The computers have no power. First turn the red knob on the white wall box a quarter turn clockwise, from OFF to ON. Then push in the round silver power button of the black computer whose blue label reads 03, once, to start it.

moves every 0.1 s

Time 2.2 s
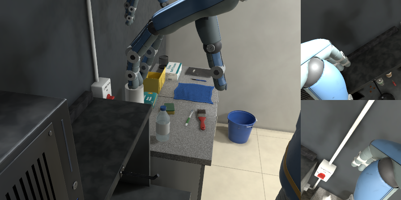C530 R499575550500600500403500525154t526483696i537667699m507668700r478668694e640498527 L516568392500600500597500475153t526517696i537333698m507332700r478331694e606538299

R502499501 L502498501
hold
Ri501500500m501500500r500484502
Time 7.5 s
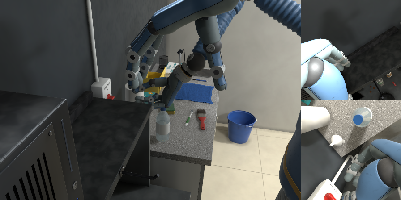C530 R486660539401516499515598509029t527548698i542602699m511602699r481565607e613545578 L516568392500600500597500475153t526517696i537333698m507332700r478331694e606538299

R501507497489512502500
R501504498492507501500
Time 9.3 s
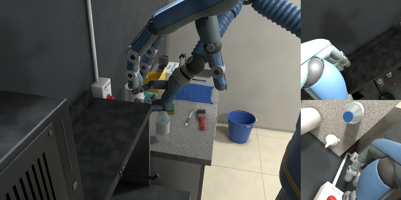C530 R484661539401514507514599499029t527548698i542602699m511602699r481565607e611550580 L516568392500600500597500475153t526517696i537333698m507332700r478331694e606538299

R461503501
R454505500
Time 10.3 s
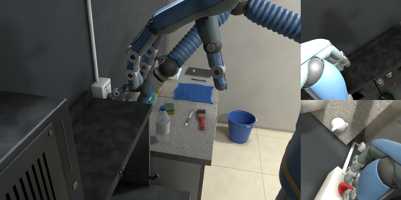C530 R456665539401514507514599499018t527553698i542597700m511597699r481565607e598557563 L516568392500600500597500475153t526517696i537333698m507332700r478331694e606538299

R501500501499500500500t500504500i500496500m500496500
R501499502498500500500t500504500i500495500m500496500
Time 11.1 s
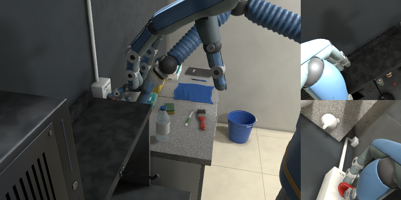C530 R456664539401514506512597481008t524557698i541589699m511592700r481565604e600559568 L516568392500600500597500475153t526517696i537333698m507332700r478331694e606538299

R502500502469504501500t505528491i498489496m499487494r500500495
R502500502465505501500i498489496r500500495
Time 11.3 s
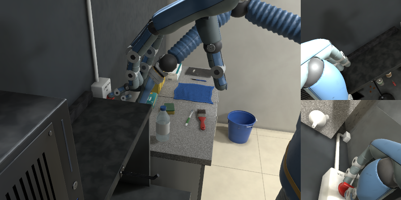C530 R456664539401514507510592463008t523558697i542590699m511593700r481565601e602563575 L516568392500600500597500475153t526517696i537333698m507332700r478331694e606538299

R503501501462505502500t506527491r500500495e503509512
R502502502460505502500r500501495e499501499 L501499501
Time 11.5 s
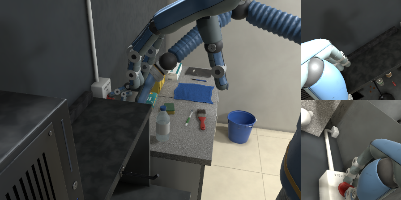C530 R456663539401514506508582443008t522558697i542590700m512594700r481565598e605567582 L517567392500600500597500475153t526517696i537333698m507332700r478331694e606538299

R502502501459505502500r500501496
R502502500458506502500r500501496
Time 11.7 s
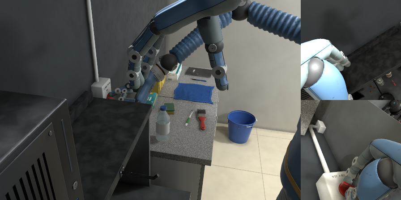C530 R456663540401513507503566425008t522559697i542591700m512594700r481566595e606569584 L516568392500600500597500475153t526517696i537333698m507332700r478331694e606538299

R502502499458505501500r500501496
R502502500460505501500 L502498502
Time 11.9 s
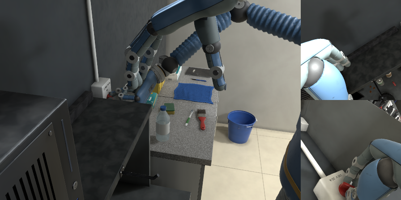C530 R456663540401512507499546411008t521558697i542591700m512594700r481566593e608571587 L515568393500600500597500475153t526517696i537333698m507332700r478331694e606538299

R501502500461504500500r500502497
R501502500464504500500
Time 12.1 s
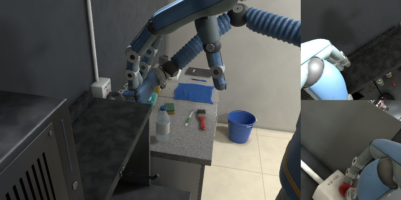C530 R456663540401513508496524403008t521558697i542591700m511592699r481567591e609577591 L516568393500600500597500475153t526517696i537333698m507332700r478331694e606538299

R500502500468503500500
R500502500473502501500
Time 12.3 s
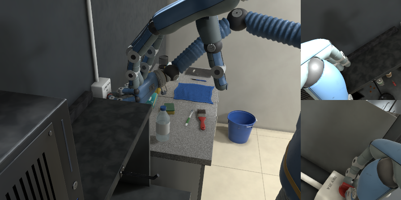C530 R456663540401513508492506400007t522558697i542591700m511591699r481568590e609583593 L516568392500600500597500475153t526517696i537333698m507332700r478331694e606538299

R500502500479501501500
R500502500485500500500
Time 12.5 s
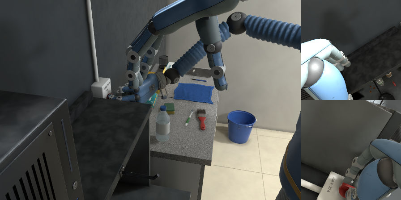C530 R456663540401513508491494401007t520558697i542590699m511591699r481568590e610588594 L516568392500600500597500475153t526517696i537333698m507332700r478331694e606538299

R500502500491499500500
R500501500495498499500
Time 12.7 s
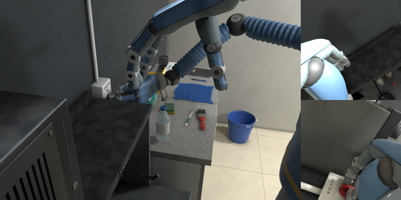C530 R456663540401513508491490401007t519558697i541589699m511592699r481568590e610590594 L516568392500600500597500475153t526517696i537333698m507332700r478331694e606538299

hold
hold
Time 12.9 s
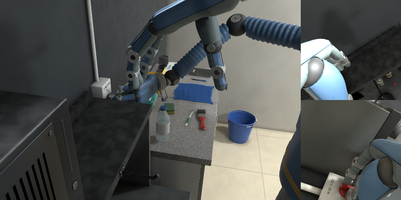C530 R456663540401513508491489401007t519558697i541589699m511592699r481568590e610590594 L516568392500600500597500475153t526517696i537333698m507332700r478331694e606538299

hold
Lt501500500i500499500
Lt528486503i501489496m500495500r500499500
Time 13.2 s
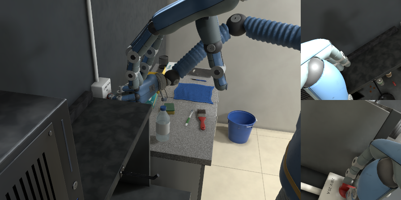C530 R456663540401513508491489401007t519558697i541589699m511592699r481568590e610590594 L516568392500600500597500475153t527517697i537333699m507332700r478331694e606538299

Lt576439495i504468484m500474495r499488496
Lt595392467i508449467m500451485r496466486
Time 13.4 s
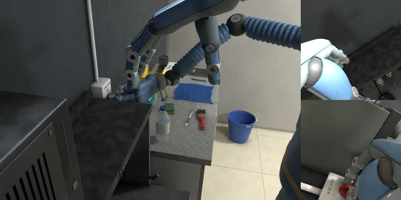C530 R456663540401513508491489401007t519558697i541589699m511592699r481568590e610590594 L516568392500600500597500475144t580485698i539314690m507316698r477324692e606538299

Lt561361436i508451462m501437470r494458479
Lt495372427i506468472m501457475r494460475
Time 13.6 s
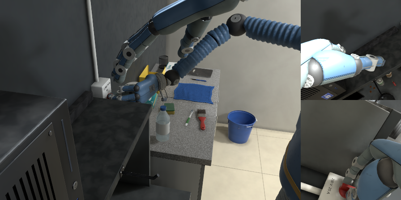C530 R456663540401513508491489401007t519558697i541589699m511592699r481568590e610590594 L516568393500600500597500475088t631392653i545284669m507272679r473293677e606538299

Lt465419452i503486486m501475481r495471476
Lt476470483i501494493m500491491r498490491
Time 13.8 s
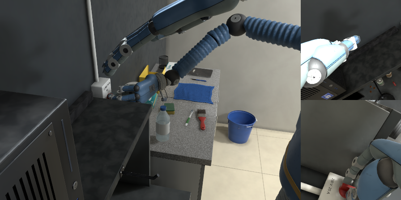C530 R456663540401513508491489401007t519558697i541589699m511592699r481568590e610590594 L516568392500600500597500475046t601340621i546275659m508260668r470275662e606538299

Lt496501503i495513513m500507506r499501501
Lt496522516i485560539m498566533r501534522
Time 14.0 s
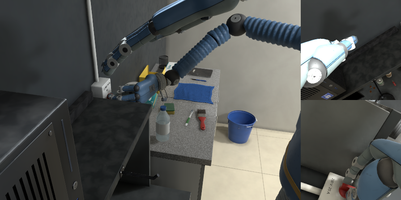C530 R456663540401513508491489401007t519558697i541589699m511592699r481568590e610590594 L516568392500600500597500475043t601342624i543281666m508265672r470279665e606538299

Lt480543520i486612544m500642511r506612521
Lt460561512i492624525m503651453r511650467
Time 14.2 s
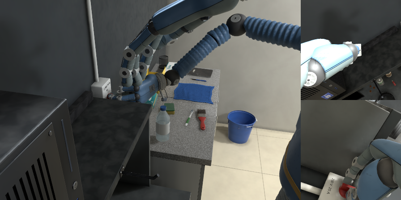C530 R456663540401513508491489401007t519558697i541589699m511592699r481568590e610590594 L516568392501600500597499475000t586368641i531356703m507367696r474352691e606538299

Lt446569492i498583504m504599422r510617425
Lt461548491m503533441r506549429
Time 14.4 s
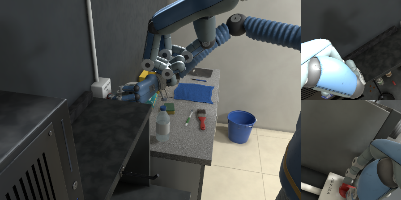C530 R456663540401513508491489401007t519558697i541589699m511592699r481568590e610590594 L516568392500600500597500475000t554413638i530410702m510428631r481434627e606538299

Lt480524493i500510498
Lt492505494i500504499m500501494r500501490
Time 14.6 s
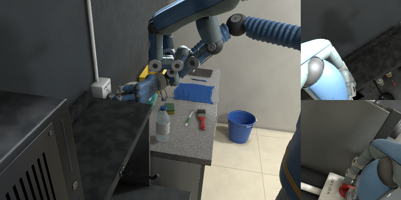C530 R456663540401513508491489401007t519558697i541589699m511592699r481568590e610590594 L516568392500600500597500475000t541426633i531413701m510430621r482436613e606538299

Rt510525492m499488495r500501500 L501499501t498503497i500503499m500500498r500500493
R500501500502498499500t509518494i499494497m499493496r500499503 L500501499502497501500t497503498i500505499e493507499
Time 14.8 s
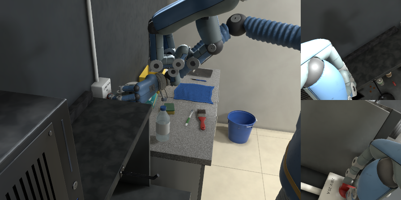C530 R456663540401513508491489401007t519558697i541589699m512592699r481568590e610590594 L516568392500600500597500475000t540428631i531416700m510430620r482436608e606538299

R500501500505497499500t508504498i500503499m499501499r500497510 L499504496506493501500t498502498i501506498e492516494
R501501500505497498500t507494501i500509501m500506501r500498510 L497508492510489502500t498500498i501505498e495524487
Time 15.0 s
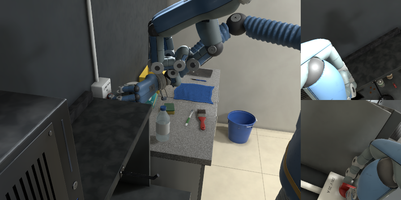C530 R456663540401513508492494401009t520558696i542592699m511593698r481566597e610589594 L515569392499600504598502480000t538429630i531420699m510430620r482436606e605540297

R502501499t507492501i500509500m500507501r500499509 L495511488513485502500i501504499e499526484
R505500498t506491502i500507501m500507501r500499508 L494515485514483502500t499500499i501503499e499532482
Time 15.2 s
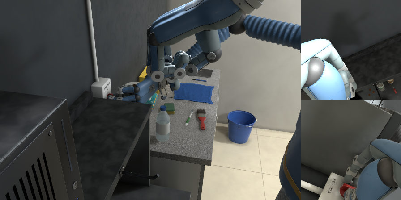C530 R456664540401514506493495400018t525554697i542598699m511598699r481566602e610588594 L514571390497599512599505490000t537429629i532422699m510430620r482436606e606545294

R509497499t504492501i500502500m500503500 L493518483515482502500e500536481
R517496500 L493520483515483502500e502536482
